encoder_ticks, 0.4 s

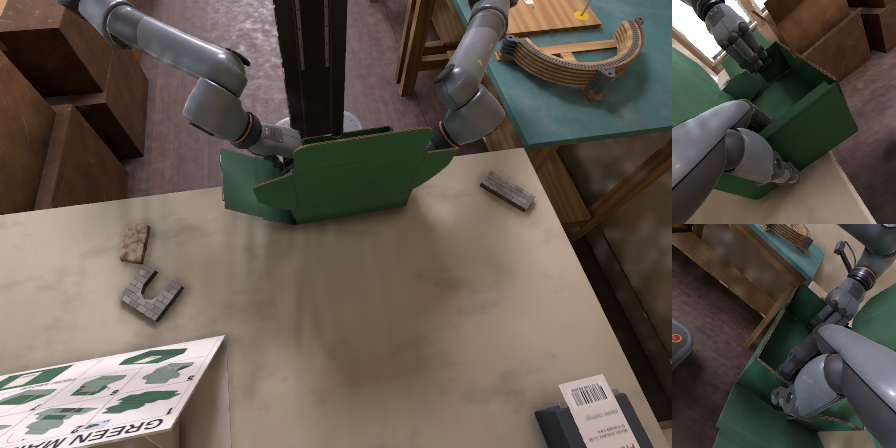R joints 31 58 -42 110 89 -63 -47, 492 -146 861, 0 -1 -100, 2 100 -1, 0, tips 16 36 123, 24 51 124, 6 49 124, -13 47 120. L joints 29 34 -34 92 78 -73 -56, 539 86 824, 0 -7 -100, 1 100 -7, 18, tips 17 -32 127, 25 -66 126, 6 -66 127, -14 -64 121. Torso joints 677. Base. Camera 986 -140 1520, -45 9 -89, 19 98 1
2397,2713,1565,3304,3063,1327,1509,0,16,36,123,24,51,124,6,49,124,-13,47,120,2383,2438,1666,3097,2939,1218,1407,18,17,-32,127,25,-66,126,6,-66,127,-14,-64,121,677,0,0,2048

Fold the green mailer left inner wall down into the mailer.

2400,2704,1560,3287,3064,1326,1502,0,18,52,117,24,45,122,6,43,120,-13,45,119,2390,2431,1665,3077,2941,1219,1401,3,19,-46,124,24,-60,124,6,-59,124,-13,-59,119,677,11,0,2048
